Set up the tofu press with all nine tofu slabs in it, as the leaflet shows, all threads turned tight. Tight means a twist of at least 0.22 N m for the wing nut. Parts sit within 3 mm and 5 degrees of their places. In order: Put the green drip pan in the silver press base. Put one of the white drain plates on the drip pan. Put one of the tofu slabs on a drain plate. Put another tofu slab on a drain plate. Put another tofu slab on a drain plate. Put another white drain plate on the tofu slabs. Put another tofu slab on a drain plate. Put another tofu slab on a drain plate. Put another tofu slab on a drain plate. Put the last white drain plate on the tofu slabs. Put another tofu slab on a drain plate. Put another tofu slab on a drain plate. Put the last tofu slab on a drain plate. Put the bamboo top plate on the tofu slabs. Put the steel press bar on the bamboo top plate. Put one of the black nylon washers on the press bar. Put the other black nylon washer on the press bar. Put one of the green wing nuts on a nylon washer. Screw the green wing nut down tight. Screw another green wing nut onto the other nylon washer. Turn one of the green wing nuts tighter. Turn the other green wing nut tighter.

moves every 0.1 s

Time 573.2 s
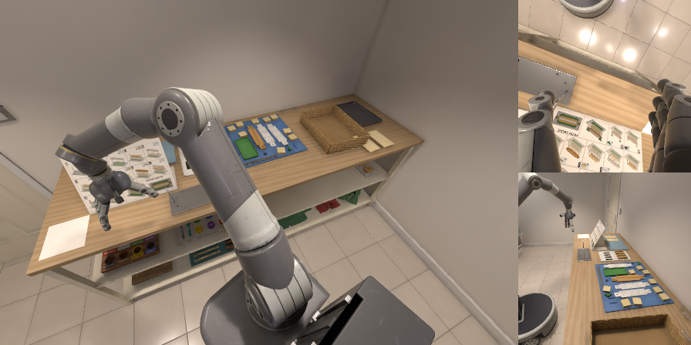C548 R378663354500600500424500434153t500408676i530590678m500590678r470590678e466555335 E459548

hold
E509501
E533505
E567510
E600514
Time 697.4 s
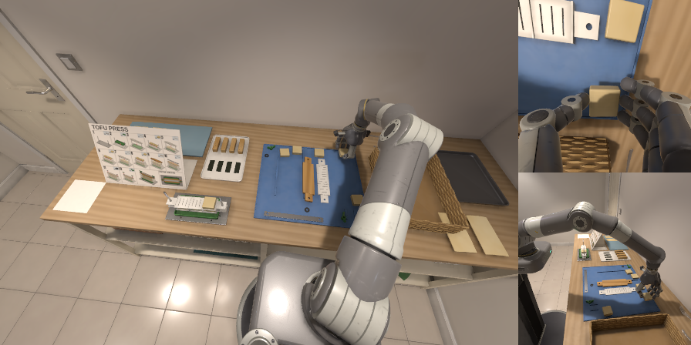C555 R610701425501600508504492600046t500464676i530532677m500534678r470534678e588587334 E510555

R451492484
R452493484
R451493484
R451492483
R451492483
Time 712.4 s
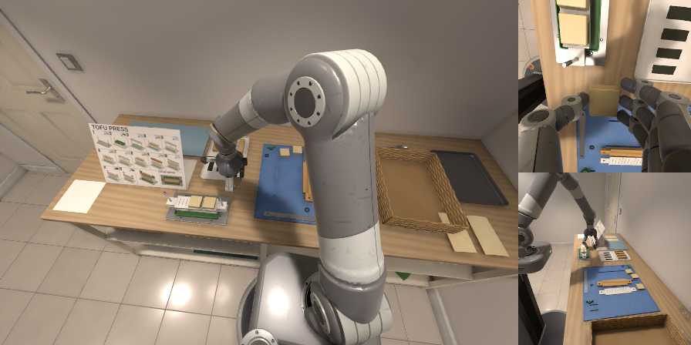C555 R470677363500600503507497600047t500464676i530532678m500533678r470533678e522542309 E510555

R447498494501501501500
R447500492
R448502491e473516506
R448503490e472518506
R448505489e470519503
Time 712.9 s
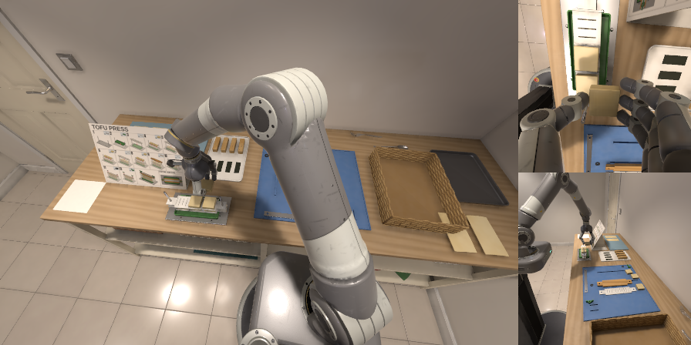C555 R441677359500600503508497600047t500464676i530532678m500533678r470533678e507550312 E510555

R448505487500501500500e468520501
R449506487
R455505489
R466504492
R479502495
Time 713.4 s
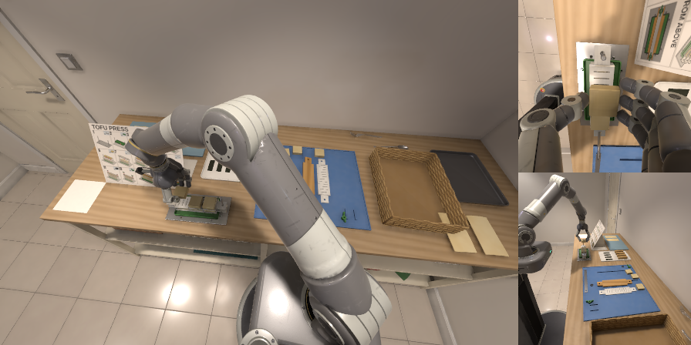C555 R416680353501600503509497600047t500464676i530532678m500533678r470533678e491561312 E510555

R492500498
hold
hold
hold
R500500500
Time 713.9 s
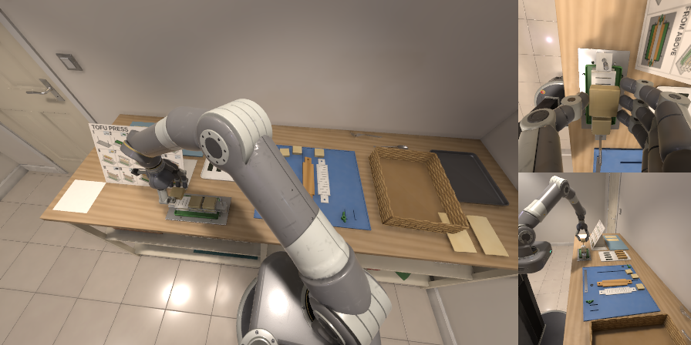C555 R413681352500600503509497600047t500464676i530532678m500533678r470533678e490562311 E510555

R500502500
R501512500
R501523500500499501500
R501530500
R501531501501499501500
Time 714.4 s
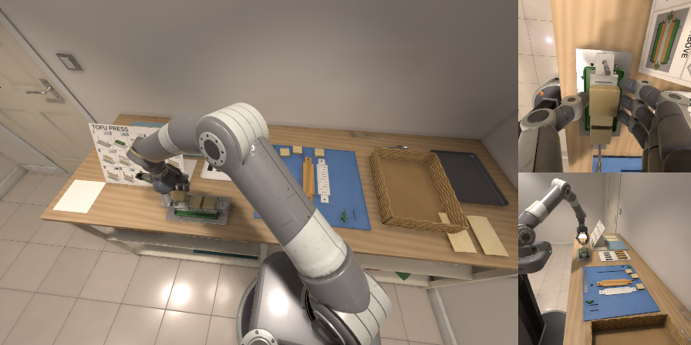C555 R414689352500600503508497600047t500464676i530532678m500533678r470533678e488566313 E510555

R501524500
R501517499t500501500m500499500
R500509499t500501500m500499500r500499500
R500504500t500499500i500501500m500501500r500501500
Rt500498500i500503500m500502500r500503500
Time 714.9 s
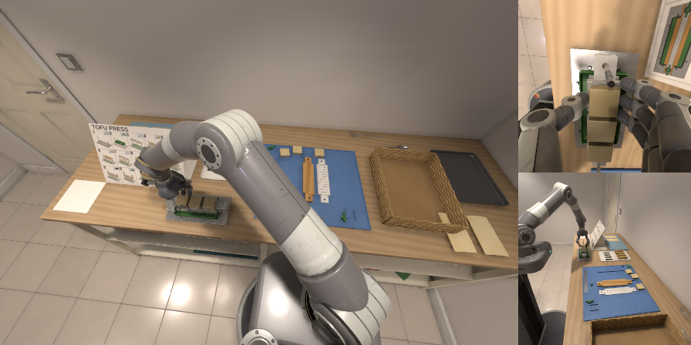C555 R414698353499600504508496600047t500463676i530532678m500533678r470533678e486570315 E510555

Rt500496500i500504500m500504500r500504500
Rt500495500i500505500m500505500r500505500
Rt500494500i500507500m500506500r500506500
Rt500496500
hold
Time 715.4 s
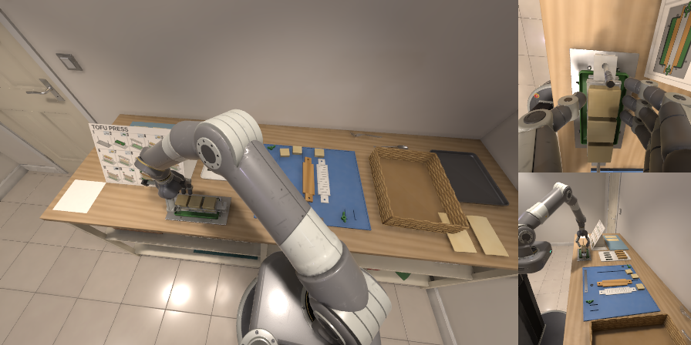C555 R414698353499600504508496600059t500458676i530539678m500540678r470539678e486570315 E510555

R501500499
hold
hold
hold
R500487500
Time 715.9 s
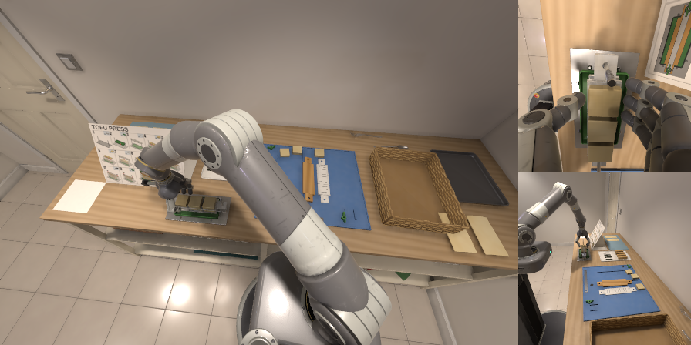C555 R414698352499600504508496600060t500457676i530541678m500541678r470540678e486570315 E510555

R502474500
R509468501500501500500
R519469504499503500500
R532476508499506500500
R543484510499508500500e530476500
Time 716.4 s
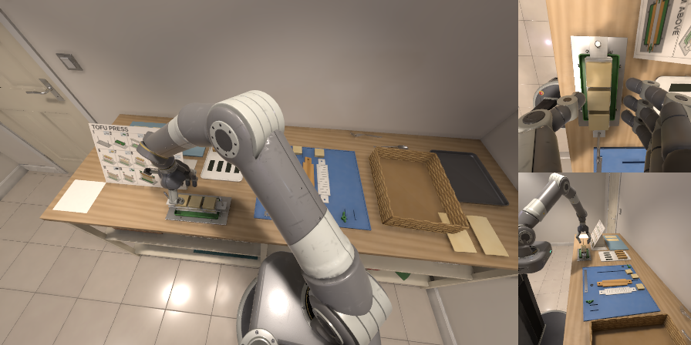C555 R424683355499600504514496599060t500457676i530541678m500541678r470540678e494558312 E510555

R548487510499509500500e531478500
R548487510499509500500e530479497
R547488510500508500500
R547488511500508499500
R547488511499509499500
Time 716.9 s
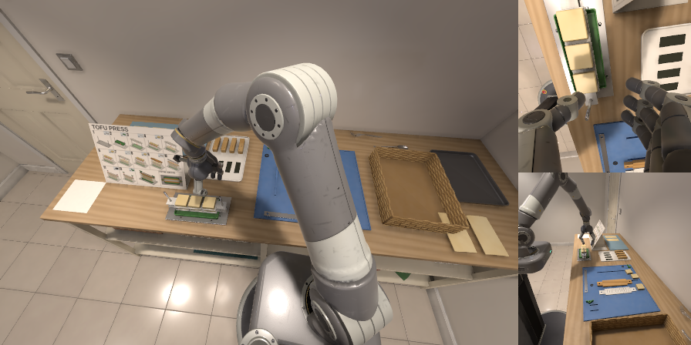C555 R450676361499600504530497595061t500457676i530541678m500541678r470540678e511546310 E510555

R545488510499509500500
R536491508499506500500
R525494505499504499500
R512497503
hold
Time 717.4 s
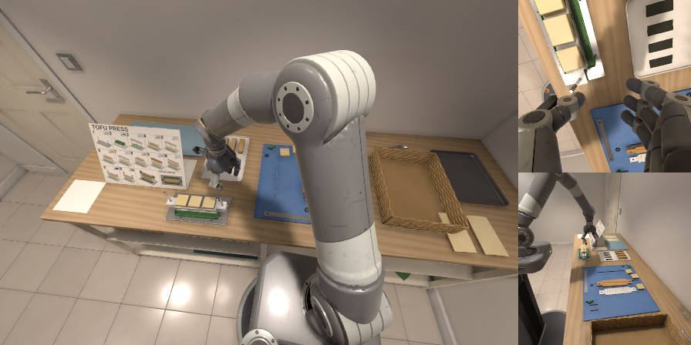C555 R465672364499600503538498592061t500457676i530541678m500541678r470540678e520541307 E510555

hold
hold
Ri500501500r500501500
Rt500492502i500511502m500507502r500512502
Rt500476505i500536502m500523504r500536501
Rt500461502i500565491m500537502r500565491
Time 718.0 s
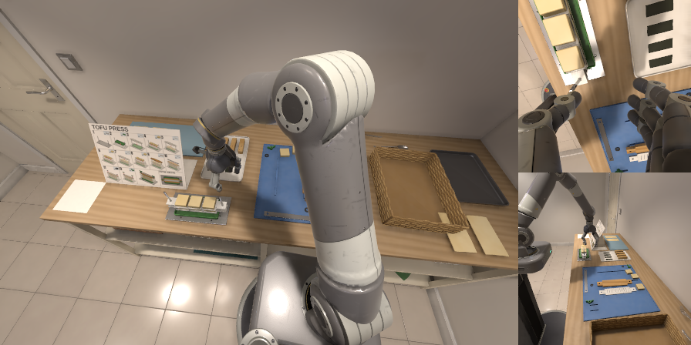C555 R464672364499600503538498592086t500445680i530562681m500554682r470562681e519541307 E510555

Rt500458498i500564483m500537499r500564483
Rt500472496i500542484m500530495
Ri500521487r500521487
Rt500490497i500513489m500508498r500514489
Rt500494498i500506494
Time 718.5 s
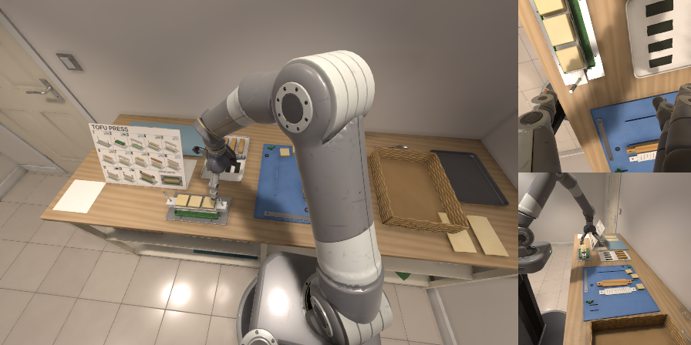C555 R464672364499600503538498592153t500409677i530617663m500591678r470621660e519541307 E510555

R503500500500501500500t500501499i500508493m500495500r500506495
R513503503500504500500t500512500m500488500
R526506506500508501500m500489500
R538510509500512501500t500510499m500490499
R546512510500514500500t500508499m500489499
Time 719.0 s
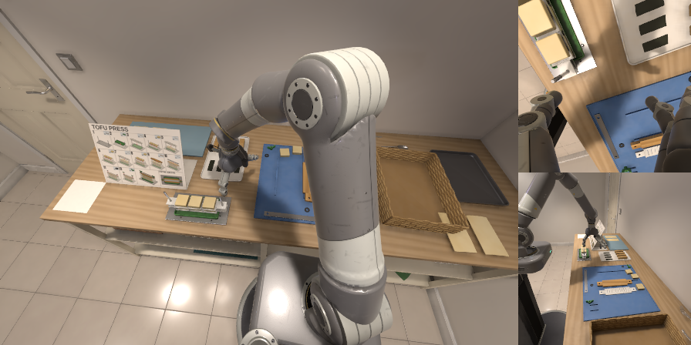C555 R477675367499600503551498586133t500420676i530622660m500576678r470625657e523540307 E510555

R548513510499515500500t500507500m500489500
R549512511499516500500t500506500m500488500
R549512511500516500500t500507499m500487500
R549512511500515500500t500507499m500488500
R548512511500515500500t500508499m500488500
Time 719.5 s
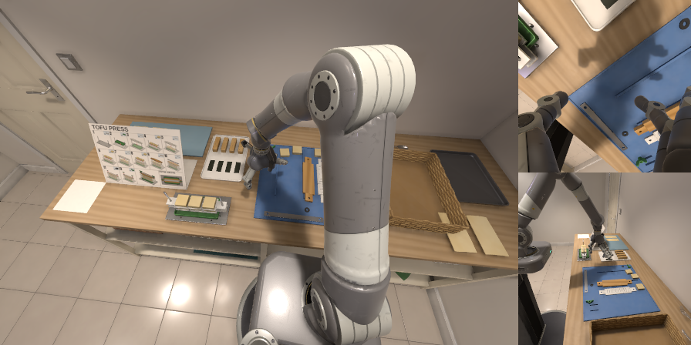C555 R504682373499600502574499567105t500430676i530622659m500558678r470625657e531540310 E510555

R548513511500515500500t500508500m500488500e519504509
R549513511500515500500t500509500m500488497
R549512511500515500500t500510500m500488491
R548512511500515500500t500510500
R549512511500515500500t500510500m500495492
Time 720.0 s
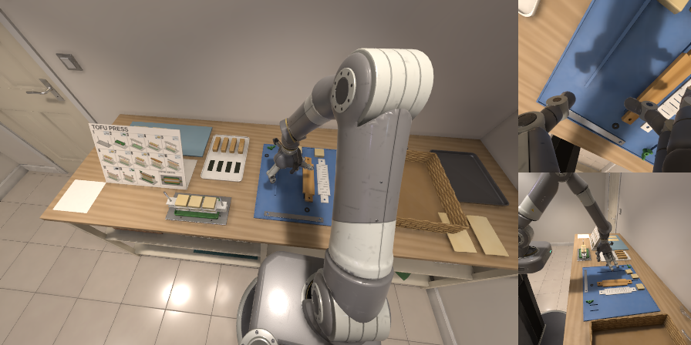C555 R531689379499600502590500543075t500442676i530622659m500541670r470625657e541543315 E510555

R549512511500515500500t500510500m500498496
R549513511500515500500t500511496
R548512511500515500500t500512490
R549512510500515499500t500505497i500502498m500497499r500499501
R549512511500515499500t500501503i500499501m500495499r500496504
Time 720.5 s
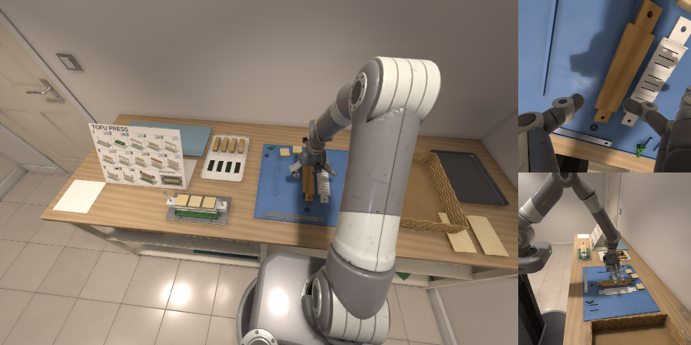C555 R558696385500600501599500516059t500456670i530622660m500538667r470625657e551549321 E510555

R548512511500515500500t500501497i500503497m500501500r500499500
R548513511500515500500t500503497i500503497m500499500
R546512510500515500500t500504496i500499500m500498500r500498502e522516510
R537509508500512500500t500501495i500503497m500502500r500502498e519513507
R527506506500508499500i500503497e512510505
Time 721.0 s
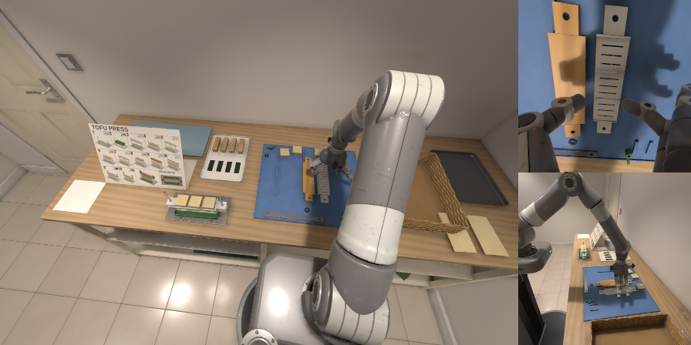C555 R581702390499600500599501490054t500459667i530618662m500537666r470623658e563558327 E510555

R514503503i500503497e505505503
Ri500503497r500505496
R500500500501500500500i500503497r500505496
Ri500504497
hold
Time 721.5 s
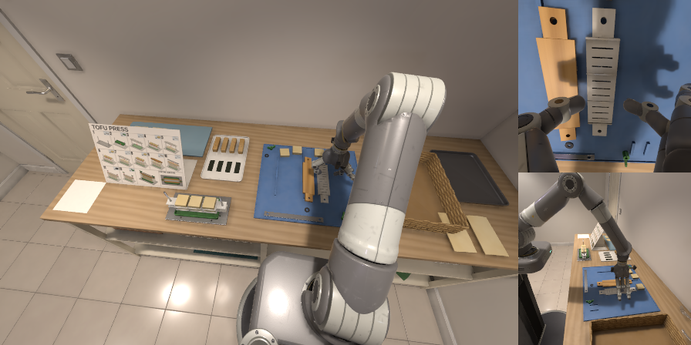C555 R583703390500600500599500488057t500459665i530618663m500539666r470624657e565559328 E510555

hold
Ri500505496
R499500501i500505496
Ri500504496
hold
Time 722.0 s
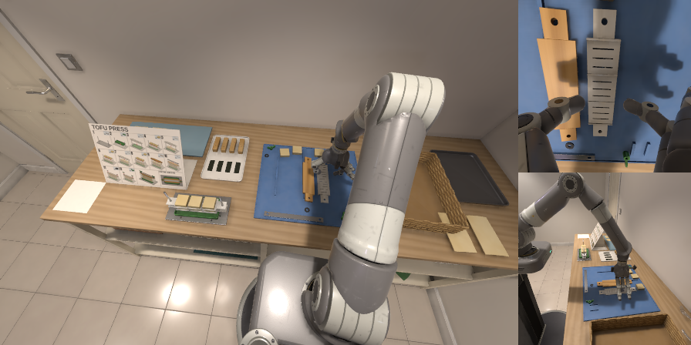C555 R583703391500600500599500488058t500458665i530622659m500539666r470625657e564559328 E510555

Ri500503498
Ri500503497
hold
R500504500
R501512500
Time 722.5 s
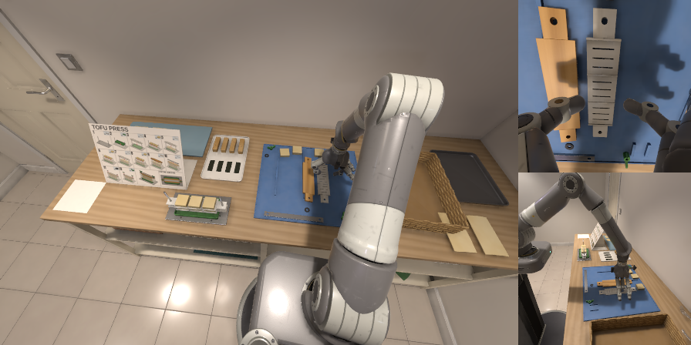C555 R583704391500600500599500488057t500458665i530624657m500539666r470625657e565560328 E510555

R501517500
R501518500
R500516500
R500513500
R500510500
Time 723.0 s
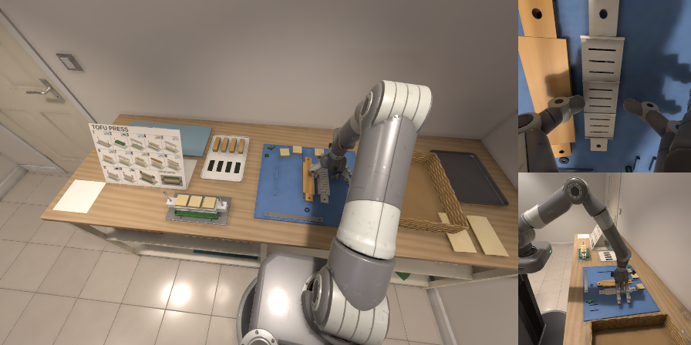C555 R583713391500600500599500488057t500458665i530625657m500539666r470625657e566565332 E510555

R500507500
R502505499
R506503499
R509501499
R511501498
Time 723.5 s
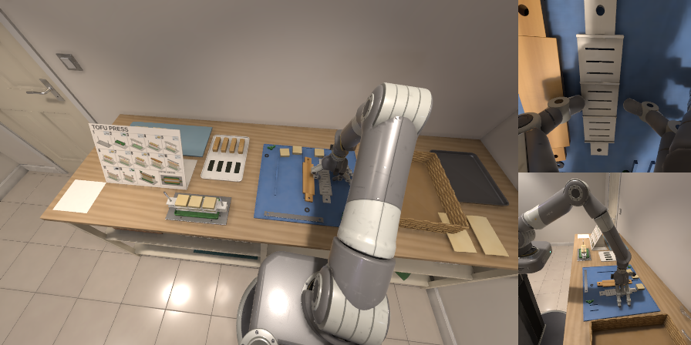C555 R586715390500600500599500488058t500458665i530625657m500539666r470625657e567567333 E510555

R511501499
R511501499t500501500
R508501499
R501501499
R497501500
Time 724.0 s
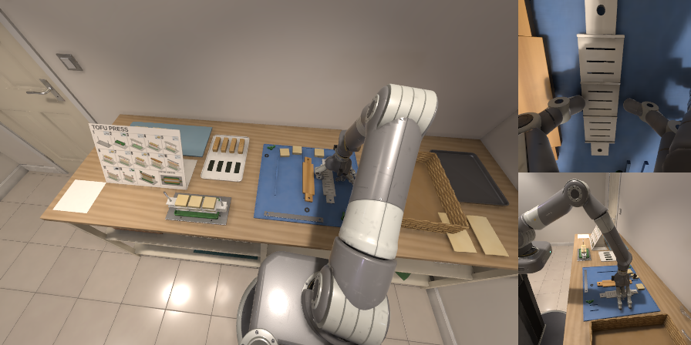C555 R589715390499600501599501488057t500459664i530625657m500539666r470625657e570568332 E510555

hold
Rt500500501
R500499500
hold
hold
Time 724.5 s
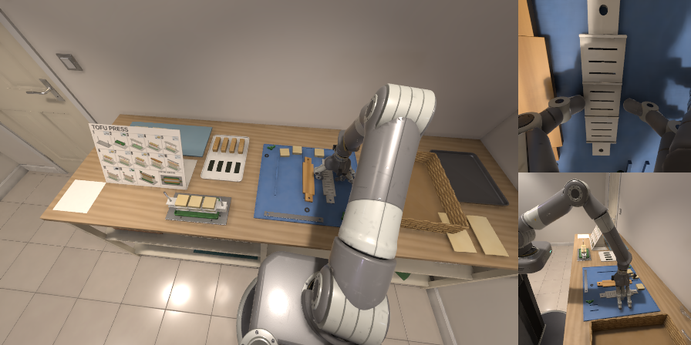C555 R589715390500600500599500488057t500459665i530625657m500539666r470625657e569568333 E510555

R498501501500499500500
R497501501500498500500
R498502501500498500500
R499503500t500501497m500498497
R500503500t500501499i500499501m500497499r500499501
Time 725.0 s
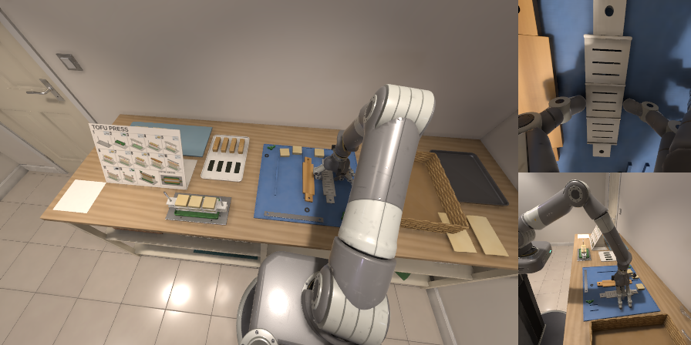C555 R588716391500600501600501490055t500460664i530625657m500538665r470625657e569568333 E510555

R500504500t500503499i500494505m500495499r500496504
R501503500t500503499i500493506r500493506
R501503500i500492506m500497499r500492506
R501503500i500492506r500494505
R501503499i500492506m500498499r500493505
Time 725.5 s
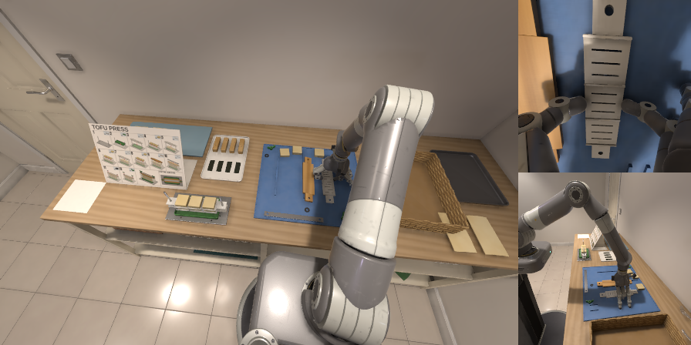C555 R588716391499600501600501490050t500461662i530615665m500535664r470617664e569568333 E510555

R501503499t500502500i500493505r500493505
Rt500502499i500492505m500498499r500496503
Rt500501500i500494504m500501500r500496502
Ri500499500r500499501
Ri500503498r500501499
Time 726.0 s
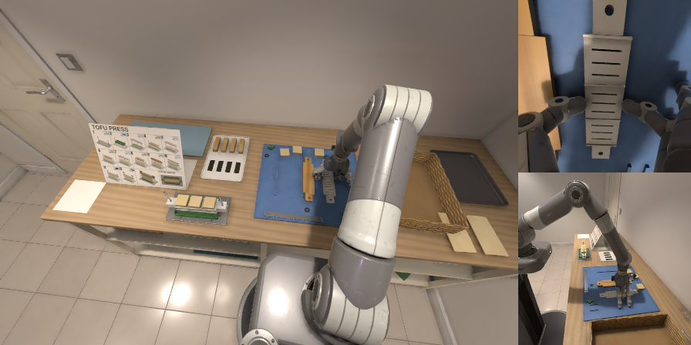C555 R588716391501600501600499490051t500462662i530611667m500536664r470613666e569568333 E510555

Ri500505496r500504497
Rt500499500i500506496r500505496
Ri500506496r500506495
R499501500i500505496r500505496
Rt500500501i500504497m500499500r500504497
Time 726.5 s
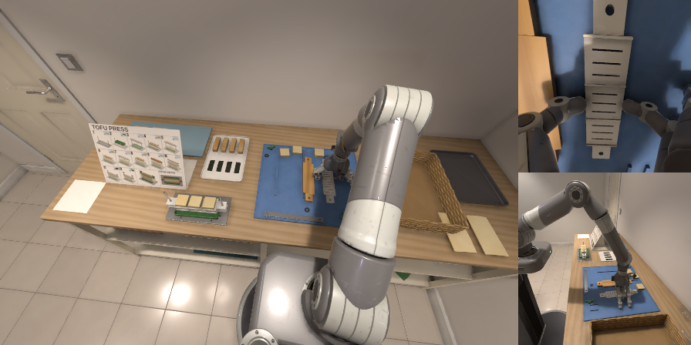C555 R588716391500600500600500490052t500461661i530619661m500536664r470620661e569569333 E510555

Rt500503500i500501500m500495499r500501500
Ri500496503r500495504
Rt500503499m500495498r500496504
Ri500497502
hold
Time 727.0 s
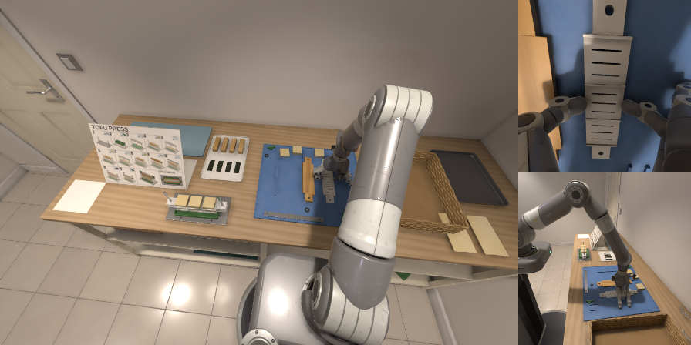C555 R588716391500600501600500490049t500462661i530614666m500534663r470616664e569569333 E510555

R500502499i500503497
Rt500503499r500498501
hold
Rr500497502
Rt500503499r500496503
hold
R500500500
R500499500
R500497500t500503499i500504497m500497499r500498501
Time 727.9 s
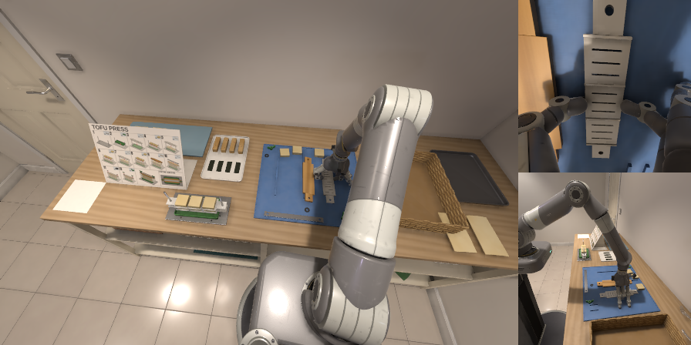C555 R588716391500600500600500490047t500463660i530612667m500533662r470612667e569568333 E510555

R500495499
R500492500t500504498i500503497m500496498r500497501
R500490500i500501499m500495498r500495503
R500488500t500505498m500494497r500494504
R500485500i500501499m500492497r500494504
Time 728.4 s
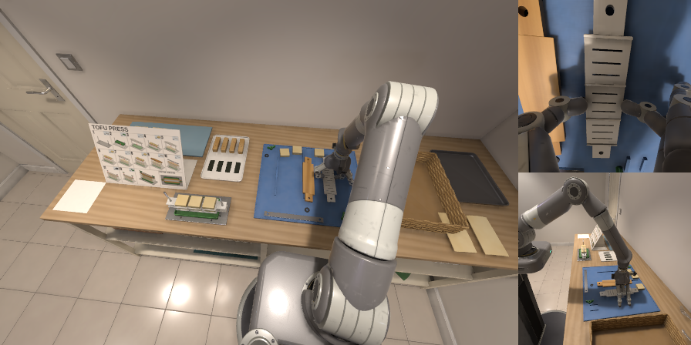C555 R588712390500600500600500490048t500463660i530610669m500534662r470607670e568565331 E510555

R500483500t500506498i500501500r500493504
R500484500i500500499m500491497r500494503
R500490500i500500499r500494503
Ri500497502r500495502
Ri500492505r500496502
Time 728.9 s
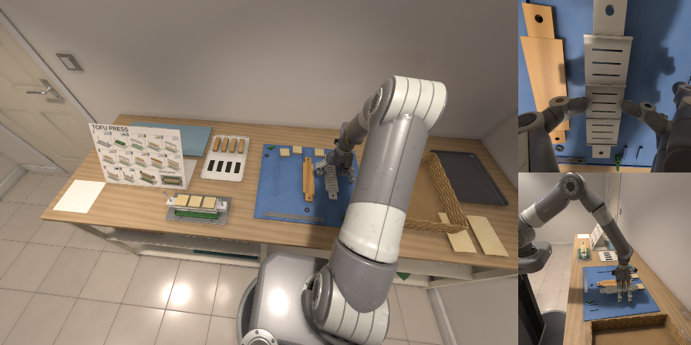C555 R588705390500600501600500490048t500463660i530608669m500534662r470598675e567561329 E510555

hold
R498499499i500496502r500498501
R486497496500496500500i500498501
R473494493500492500500i500498501
R460490491500489499500
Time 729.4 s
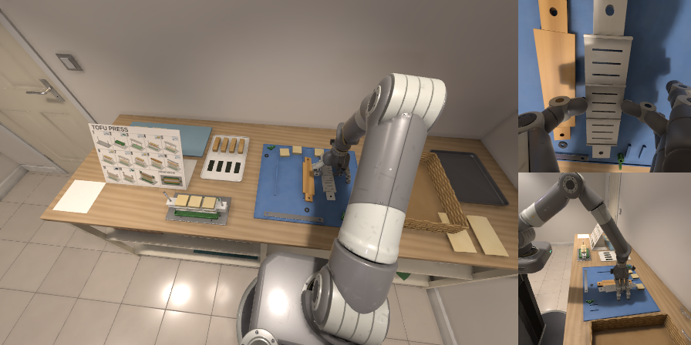C555 R582704389500600501600500496048t500463660i530601674m500534662r470595676e564559328 E510555

R453489488500487499500
R450489487500485500500
R450488487500485500500
R449488488500486500500i500498501
R449488487499486500500
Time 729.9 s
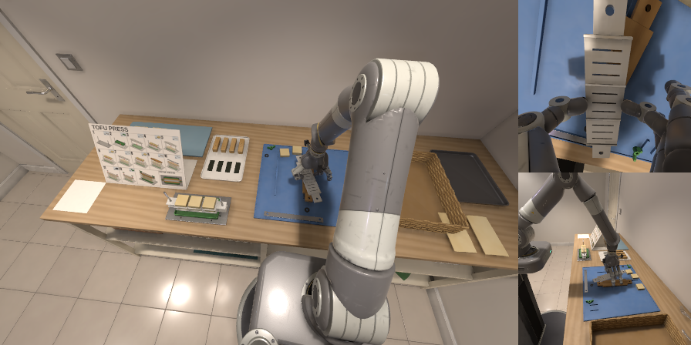C555 R555698382501600502597499523048t500463660i530600675m500534662r470595676e551550322 E510555

R449489487499485500500e482489489
R450489487500486500500
R451489487500486500500
R449488487499485501500
R449488488499486501500
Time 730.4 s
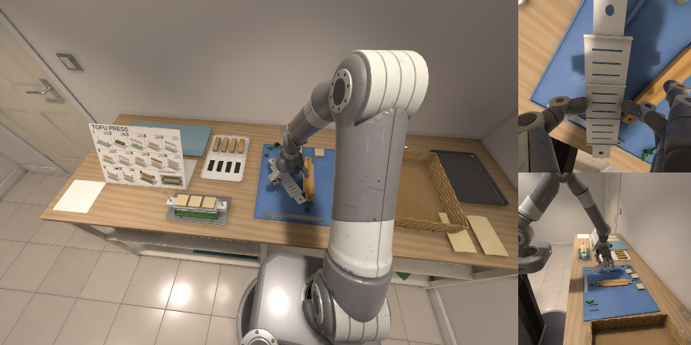C555 R527692375500600501587499549048t500463660i530598675m500534662r470595676e540544316 E510555

R450489487500486500500
R450489487500485500500
R449488487499486500500
R450488488499486500500
R450488488500485500500
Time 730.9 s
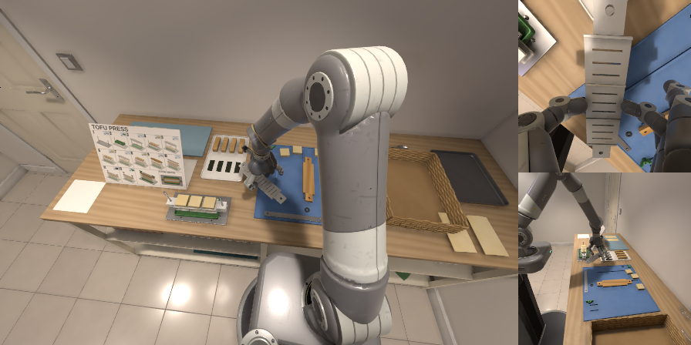C555 R499685368501600501571499571048t500463660i530598675m500534662r470595676e529541310 E510555

R450489488500485500500
R449490487500486501500
R450492487500486501500
R449492487500486500500
R449494487500486500500e482507502
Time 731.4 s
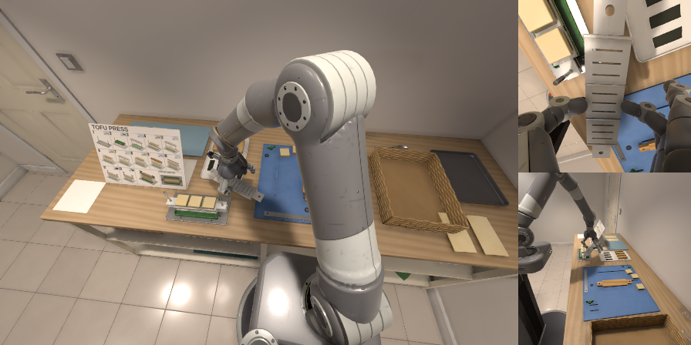C555 R471680361500600501548499588048t500463660i530598675m500534662r470595676e519542308 E510555

R448495487500485500500e482508504
R449497488500485500500
R449498487500486501500
R449499486500486501500
R451499487500486500500
